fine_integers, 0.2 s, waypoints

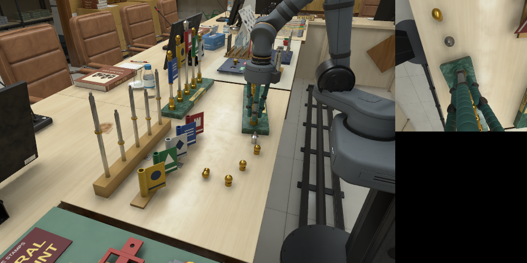R 416 -73 63, 0 0 -100, 79 61 0, 27. Base. Camera 293 848 535, 30 -80 -52, -93 -36 0
41587,-7250,6304,-13818,-28192,69,2692,0,0,0

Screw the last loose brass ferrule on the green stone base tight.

41631,-7245,6284,-11651,-29119,6,1597,-2,-57,-1
